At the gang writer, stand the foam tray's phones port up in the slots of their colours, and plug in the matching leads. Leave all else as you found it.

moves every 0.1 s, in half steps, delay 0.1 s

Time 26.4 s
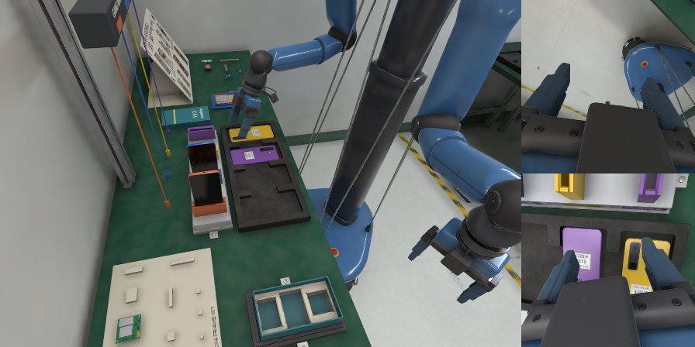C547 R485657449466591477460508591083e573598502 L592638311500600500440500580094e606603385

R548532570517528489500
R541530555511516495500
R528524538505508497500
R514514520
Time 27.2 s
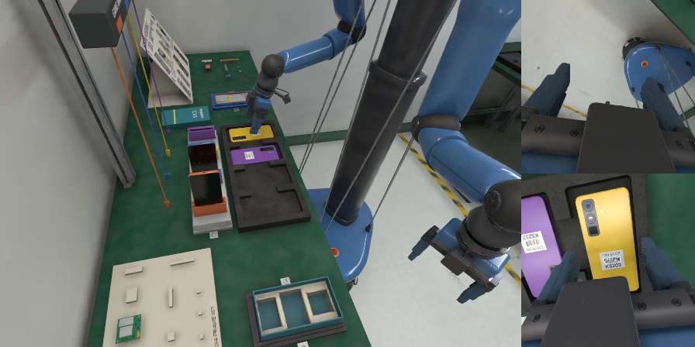C547 R496665464470595494479500598083e581593507 L592638310500600500440500580094e606603385

R500502500498500501500
R498506496495500507500
R496510493492502515500
R495514489488502521500
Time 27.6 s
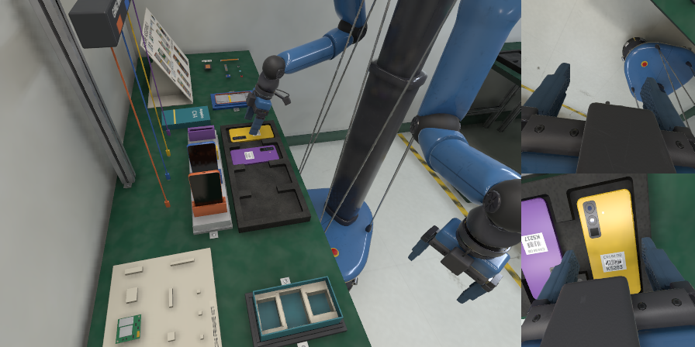C547 R495666463466594491479501598083e582593508 L592638310500600500440500580094e606603385

R494518487488502524500
R497518490491502518500
R500518496494500510500
R499516498
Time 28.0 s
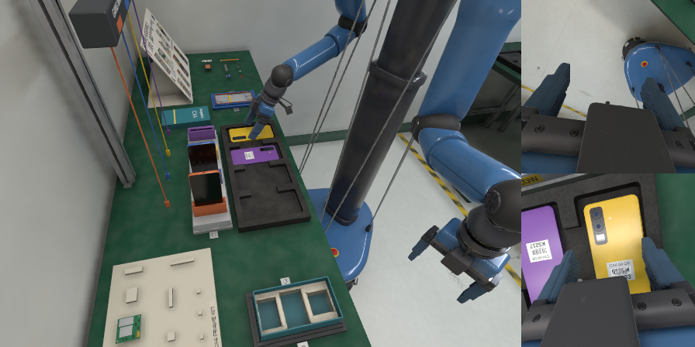C547 R494670461453587485480506598083e583591513 L592638311500600500440500580094e606603385

R501514497
R503506492
R504504485
R502504481
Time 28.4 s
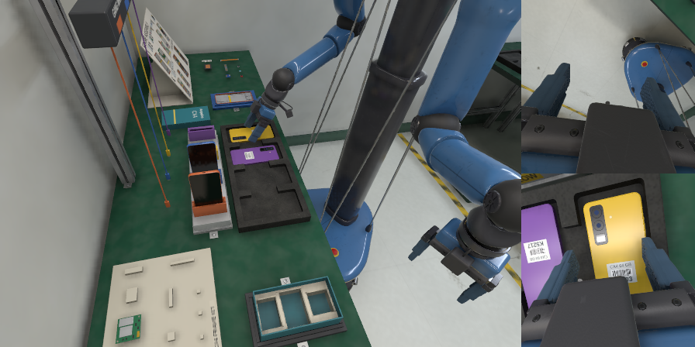C547 R495672460452586485479506598084e581591514 L592638310500600500440500580094e606603385

R504504480
R505504479
R505504479
R504504478
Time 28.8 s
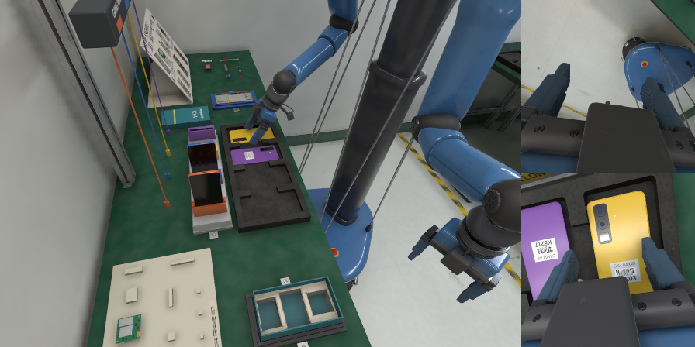C547 R495672456451586486480505598084e576592518 L592638311500600500440500580094e606603385

R504502478
R503498483
R500494496
R500494513502500499500
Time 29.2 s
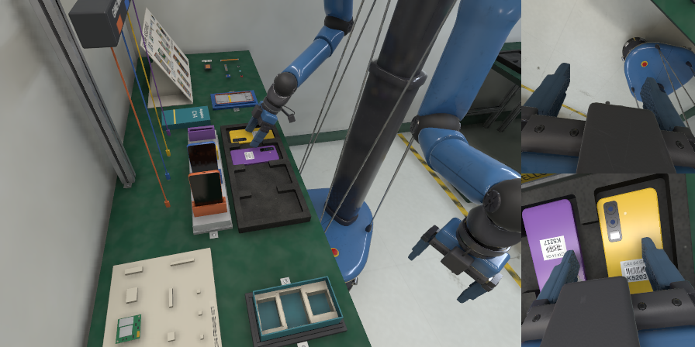C547 R496671453452586485479506598083e572593519 L592638311500600500440500580094e606603385

R501498529505500502500
R501500533508500503500
R500502531507500501500
R500502518
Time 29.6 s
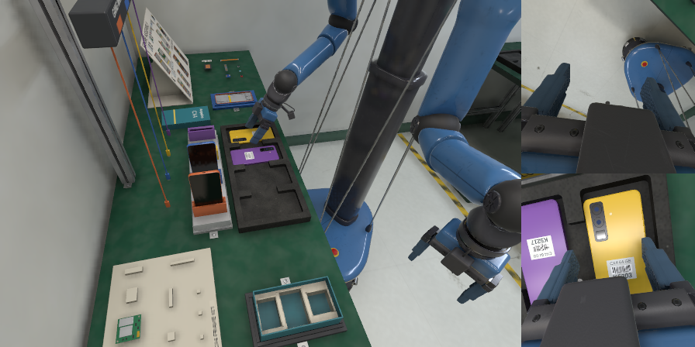C547 R496671459451587489479501598083e576591519 L592638310500600500440500580094e606603385

R500500504
hold
hold
R502500504
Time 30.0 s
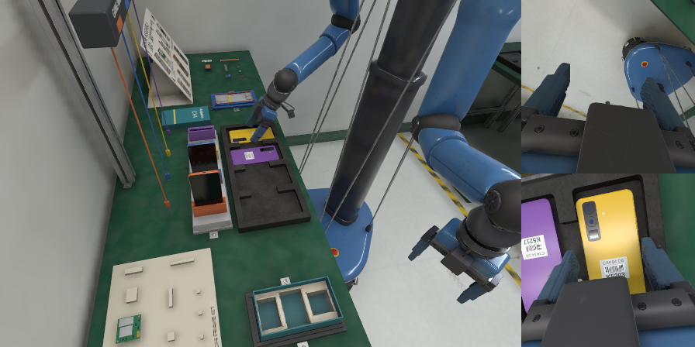C547 R496671460451587489479500598083e578591518 L592638310500600500440500580094e606603385

R503500505501500502500
R502504504
R501510502
R500512500
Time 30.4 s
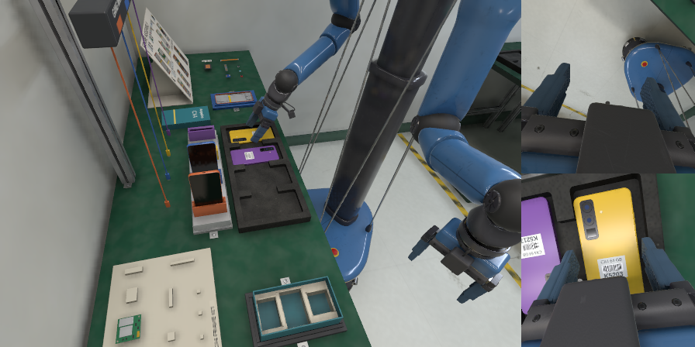C547 R496672461451586490479500598083e578591519 L592638311500600500440500580094e606603385

R500512500
R500508500
hold
hold
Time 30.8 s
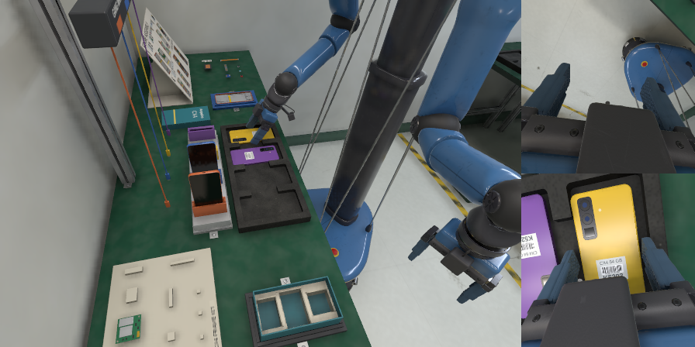C547 R496674461451586490479500598083e577591518 L592638310500600500440500580094e606603385

R500500500500500500488
hold
hold
hold
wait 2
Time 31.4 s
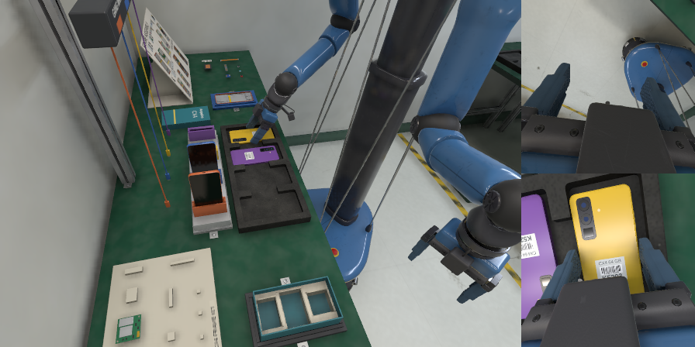C547 R496674461451586490480500598077e577591518 L592638311500600500440500580094e606603385

R500498500500500500490
R501498502500500500490
R499498503500500500490
hold
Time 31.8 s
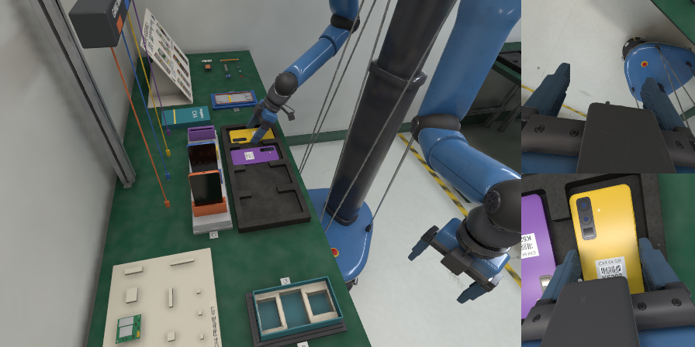C547 R496674461451586490480500598077e577591518 L592638311500600500440500580094e606603385

hold
hold
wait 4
R500490500499500498500
R500480500498502496500
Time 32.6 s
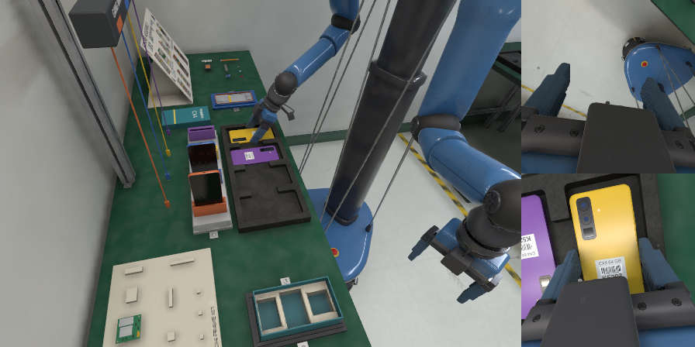C547 R496674461451587490480500598077e578591518 L592638311500600500440500580094e606603385

R500472500494508492500
R496464497490514485500
R492458493486520476500
R489454488481524471500
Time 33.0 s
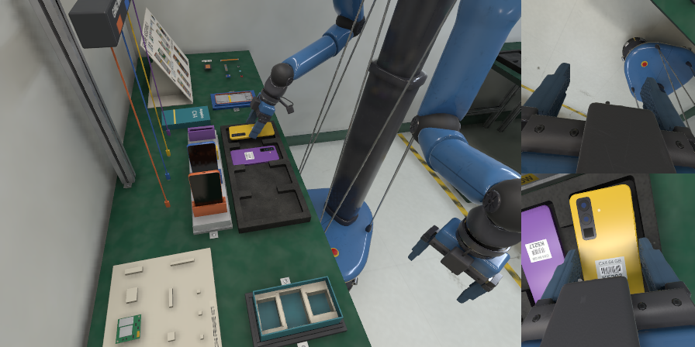C547 R496667461458590488488507599077e581591515 L592638311500600500440500580094e606603385

R486452480478528469500
R481450476477528467500
R477450471478528466500
R473448469478528466500
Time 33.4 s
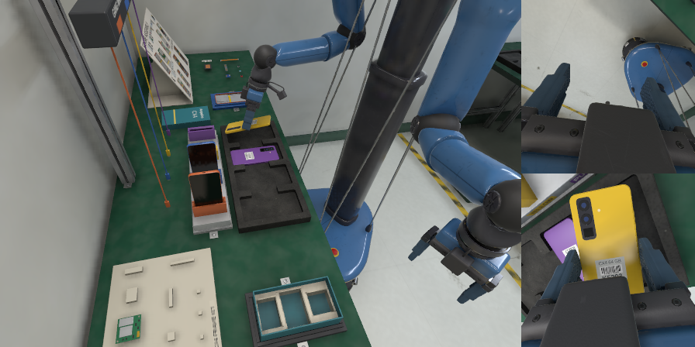C547 R492657456478595479512524596077e580595502 L592638310500600500440500580094e606603385

R470450466478530464500
R468450463478530464500
R466452459478528466500
R462454456478528466500
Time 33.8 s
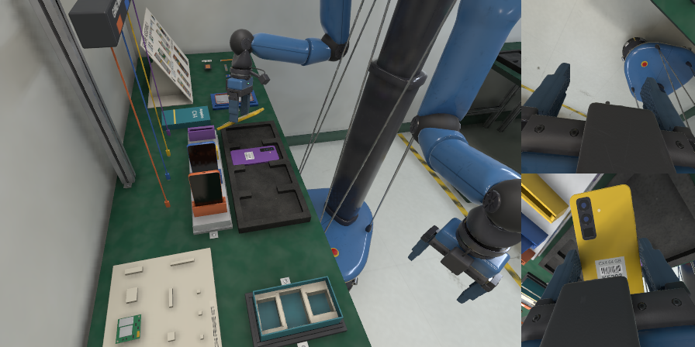C547 R486647450495595468537532587077e565601492 L592638311500600500440500580094e606603385

R461458457476530465500
R461462457476530465500
R461468457478528466500
R460472460478528466500
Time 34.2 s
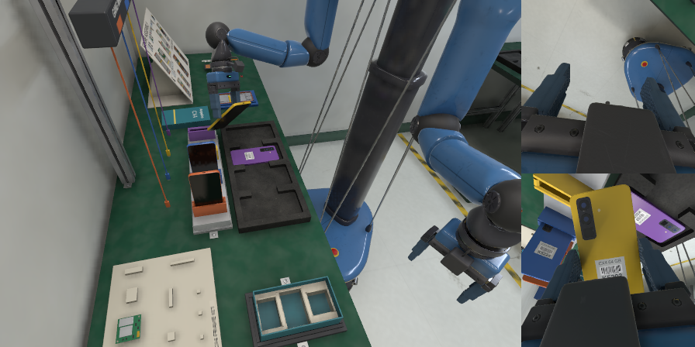C547 R477637439512585449567531568077e548604486 L592638310500600500440500580094e606603385

R459478463477528467500
R458484465477528467500
R459494467478530469500
R461502472479530468500
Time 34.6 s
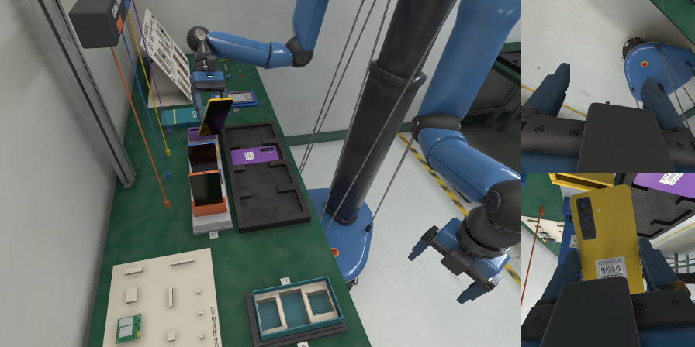C547 R467633430520571432586521546077e535604484 L592638310500600500440500580094e606603385

R464510478479528468500
R464516482478526471500
R472516489484520477500
R483514493490514485500
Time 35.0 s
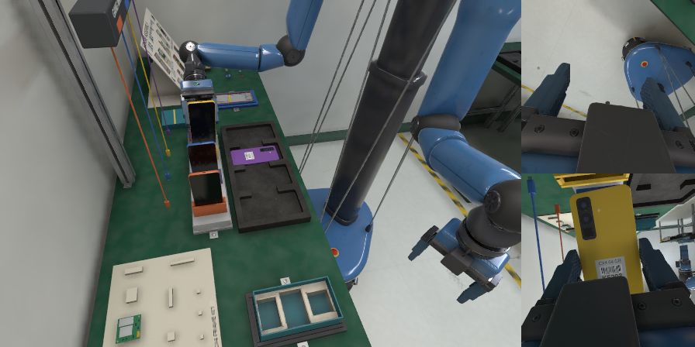C547 R459636425519554418597504526077e528603483 L592638310500600500440500580094e606603385

R492508497495508494500
hold
hold
R502498499500500500500
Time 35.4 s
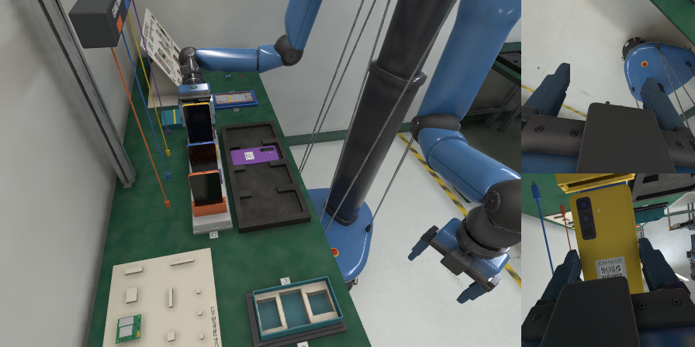C547 R458637425518550415598500521077e526602484 L592638310500600500440500580094e606603385

R500500500
R500504500
R500508500
R501512502
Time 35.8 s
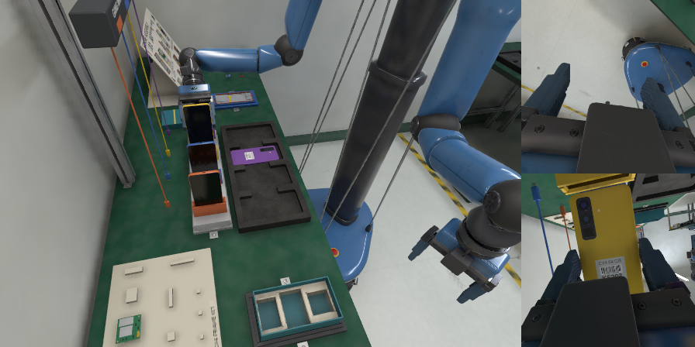C547 R458638425518550415598500521077e526602484 L592638310500600500440500580094e606603385

R501516502
R500524500
R500530500
R500534500
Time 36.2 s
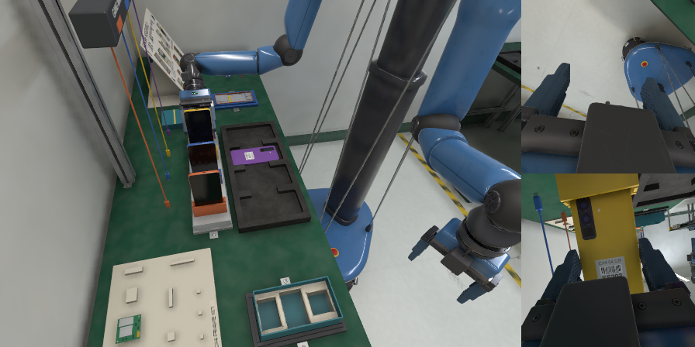C547 R458643425518550415598500521077e526602483 L592638311500600500440500580094e606603385

R500534500501500502500
R501526502
R501514502
R500506500
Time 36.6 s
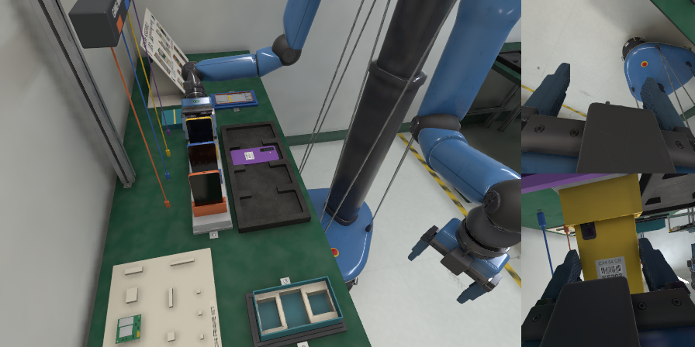C547 R458650425518551416598501521077e525602483 L592638310500600500440500580094e606603385

hold
hold
hold
R500500500500500500518
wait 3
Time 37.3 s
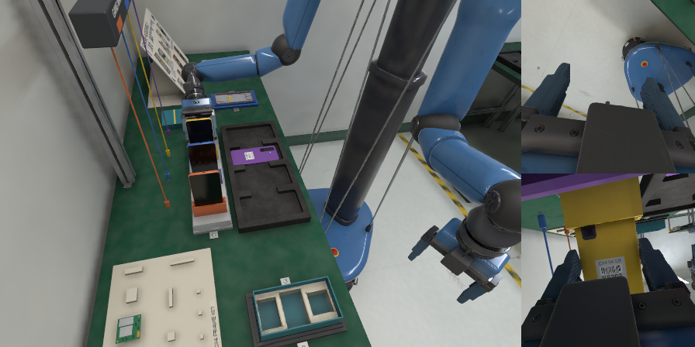C547 R458650425518551416598500521077e524602483 L592638311500600500440500580094e606603385

hold
hold
hold
hold
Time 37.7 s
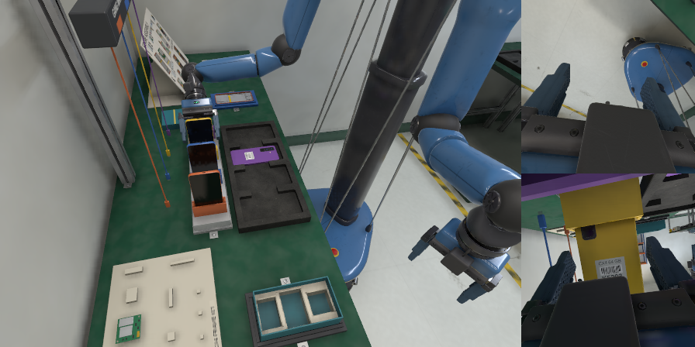C547 R458650425518551416598501521094e524602483 L592638311500600500440500580094e606603385

hold
R502486517
R505474533500500500496
R524466539500498500500
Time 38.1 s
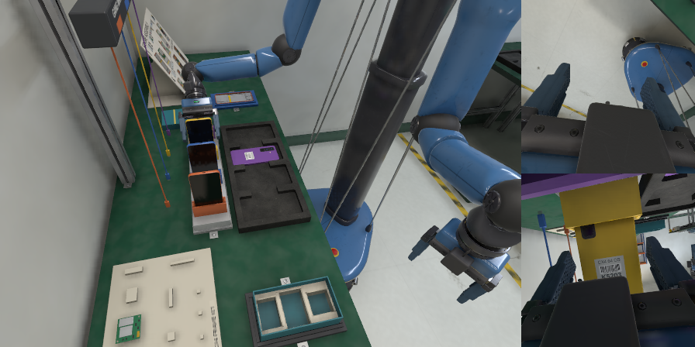C547 R458649426518551416598501521094e525602484 L592638310500600500440500580094e606603385

R549464540500496500500
R576472531503490505500
R594482518506482508500
R594494509509470513500
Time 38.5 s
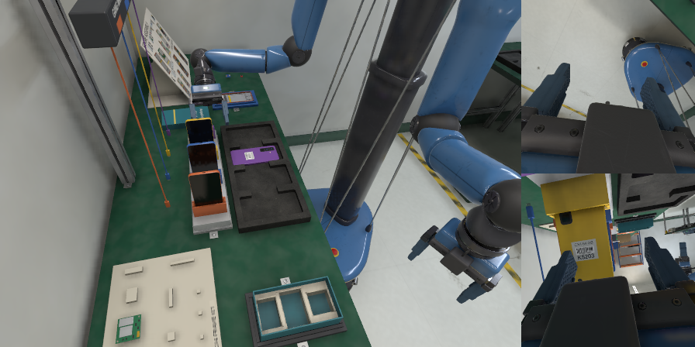C547 R468642434519552417597502524090e536604485 L592638311500600500440500580094e606603385

R587504503512458519500
R576512500515452521500
R567516500516450523500
R561520501516448523500
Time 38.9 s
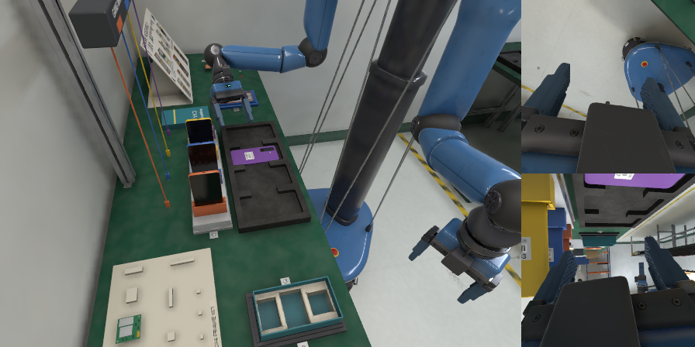C547 R487643436533563430585511551090e547604486 L592638310500600500440500580094e606603385

R555522499516448523500
R547526496516450523500
R539530498514450524500
R530532498514450524500
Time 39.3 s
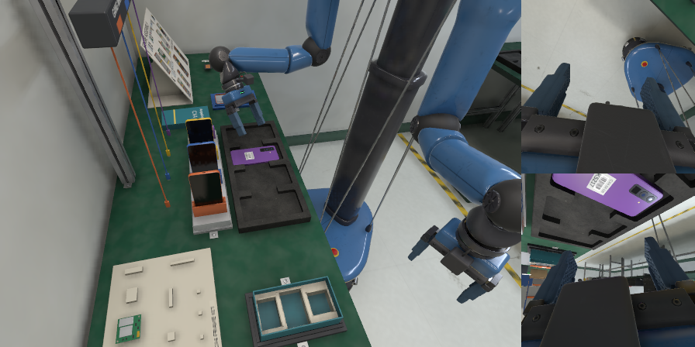C547 R499648435543578455556516581090e550604487 L592638311500600500440500580094e606603385

R521534496516450523500
R511536495516450523500
R503538496516452523500
R493538499513454522500
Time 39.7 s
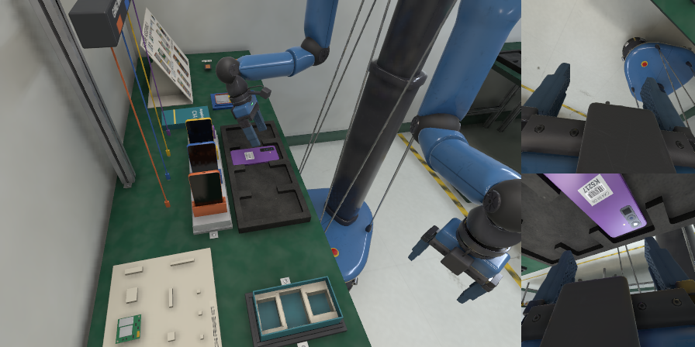C547 R504656434540590482518512598090e548604488 L592638311500600500440500580094e606603385

R486536498513456521500
R484528499511466517500
R487520500508476512500
R493510499504488507500
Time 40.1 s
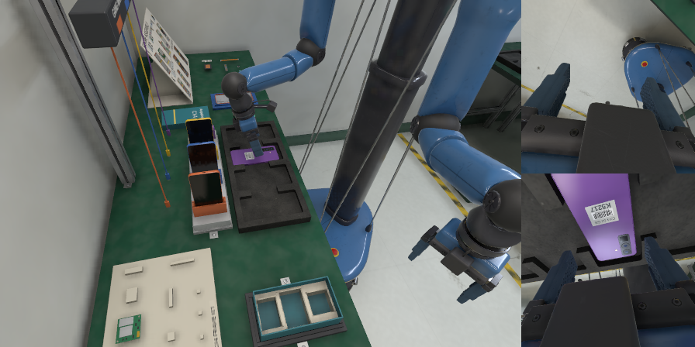C547 R502664434528596502484502599090e545604486 L592638310500600500440500580094e606603385

hold
hold
R500510500503500492500
R498524501503500483500
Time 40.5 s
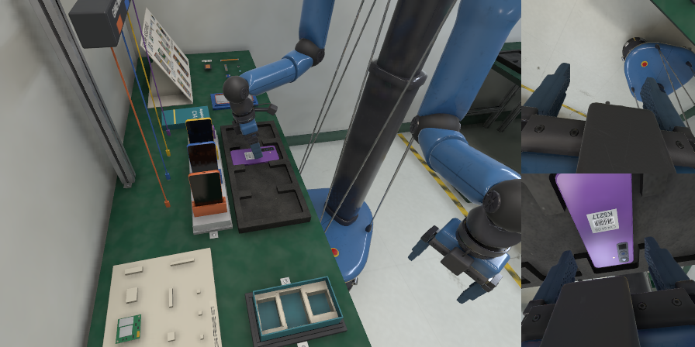C547 R501665434525597506479500598090e544604486 L592638311500600500440500580094e606603385

R497532499504500482500
R499534498504500485500
R500528500
R500520500501500497500
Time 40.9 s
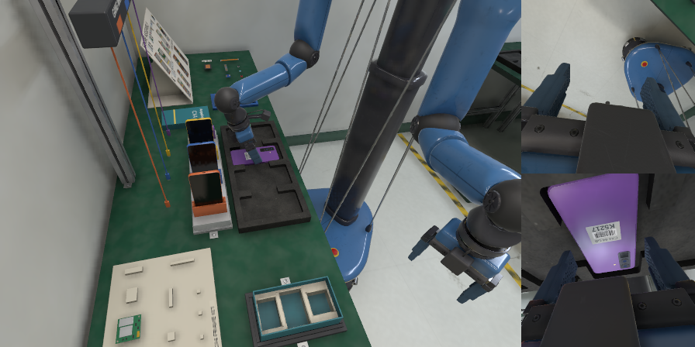C547 R501672434537593508478500598090e538604481 L592638310500600500440500580094e606603385

R500508500
hold
hold
R500500500500502500488
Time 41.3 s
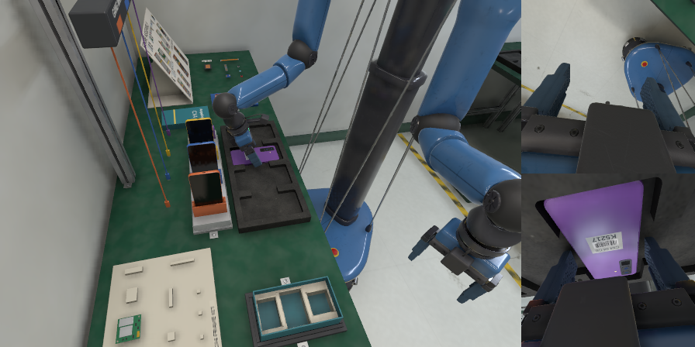C547 R501674434538592509478500598090e537604480 L592638311500600500440500580094e606603385

hold
hold
hold
hold
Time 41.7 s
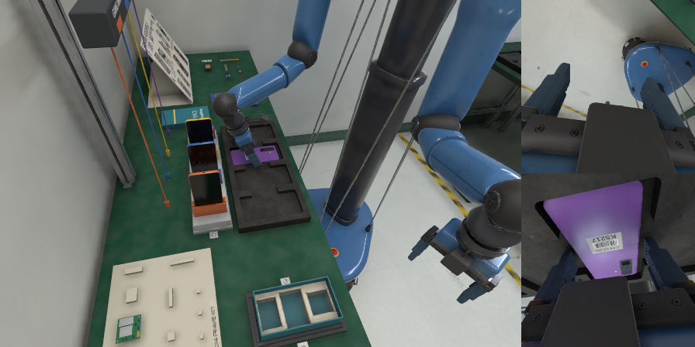C547 R501674434538592509479500598082e537604480 L592638310500600500440500580094e606603385

hold
R500500500500500500482
hold
hold
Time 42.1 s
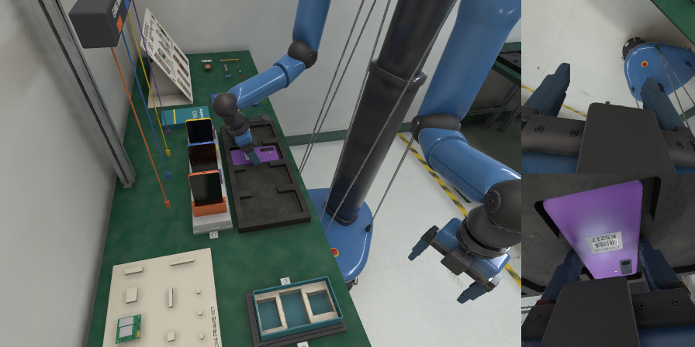C547 R501674434538592509479500598077e537604480 L592638311500600500440500580094e606603385

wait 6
R500502500
hold
hold
R500494500498498501500
R498484501496496502500
R498472501491492504500
R497462504485488510500
